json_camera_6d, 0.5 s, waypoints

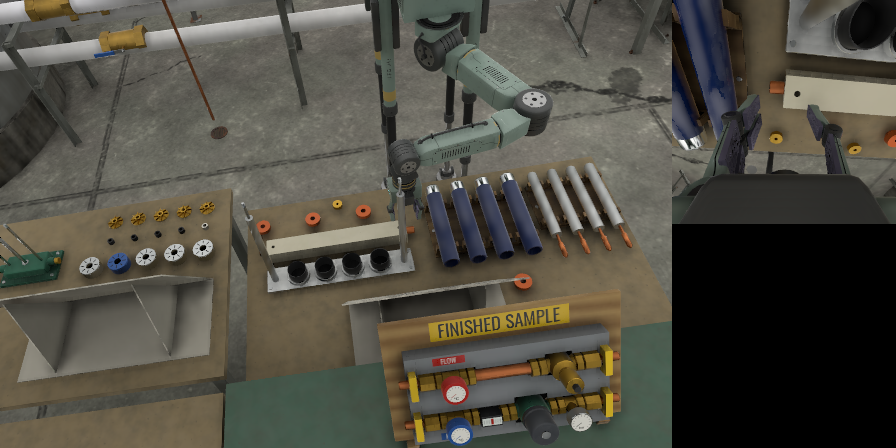R 199 -32 1539, 12 55 83, -98 22 0, 60. Base. Camera 2007, -13 -59 -79
{"arm": {"position": [0.199, -0.032, 1.539], "rotation": [0.182, 0.807, -0.562, -0.976, 0.217, -0.005], "gripper": 0.060}, "base": [0.000, 0.000, 0.000]}

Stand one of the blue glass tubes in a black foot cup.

{"arm": {"position": [0.300, -0.057, 1.538], "rotation": [0.136, 0.944, -0.301, -0.986, 0.158, 0.048], "gripper": 0.060}, "base": [0.000, 0.000, 0.000]}
